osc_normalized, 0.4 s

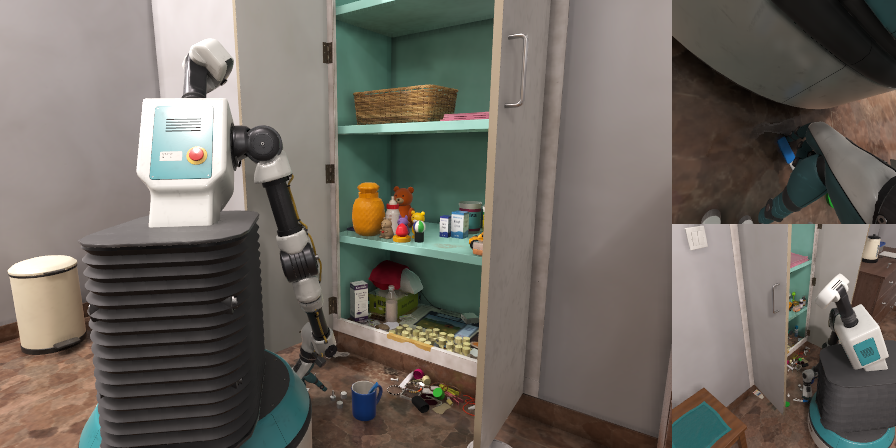R 248 -280 33, 17 -33 -93, -15 92 -36, 71, tips 15 -12 123, 16 106 123, 6 43 74, -10 40 66, -21 39 59. Camera -1030 -253 860, 98 -10 -19, -11 -99 -2

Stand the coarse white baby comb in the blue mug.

[-0.035, -0.281, 0.028, -0.117, -0.105, 0.154, -0.47, 0.000, 0.000, 0.000, 0.000, 0.000, 0.000, 0.000, 0.000, 0.000, 0.000, 0.000, 0.000, 0.000, 0.000, 0.000]
